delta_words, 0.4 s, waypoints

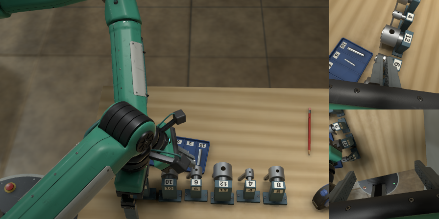R -92 816 450, 0 100 0, -14 0 -99, 110. L 13 1010 640, 62 78 8, 12 0 -99, 6. Camera 1137, -4 78 63, 100 5 0

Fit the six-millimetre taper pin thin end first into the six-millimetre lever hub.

R away 1 tipaway 0 L right 6 down 8 away 2 tipnear 1 tipright 1 close 6
